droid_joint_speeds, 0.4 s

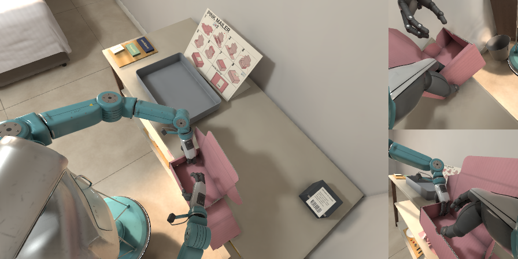R joints 17 35 -10 126 61 -60 17, 459 -131 923, 5 59 -81, 89 34 31, 56, tips 15 11 124, 21 82 126, 4 82 125. L joints 80 9 -83 55 103 -63 -63, 546 -10 820, 1 3 -100, 15 99 4, 3, tips 15 -46 123, 21 -64 124, 4 -65 123. Torso joints 264. Base. Camera 304 -245 1767, 34 31 -89, 79 -60 9

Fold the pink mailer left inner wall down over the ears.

[0.15, -0.20, -0.49, 0.31, -0.96, -0.23, 0.07, 0.42, 0.000, 0.000, 0.000, 0.000, 0.000, 0.000, 0.000, 0.000, 0.000, 0.00, 0.00, 0.00, 0.00, 0.00, 0.00, 0.00, 1.00, 0.000, 0.000, 0.000, 0.000, 0.000, 0.000, 0.000, 0.000, 0.000, 0.000, 0.000, 0.000, 0.000]
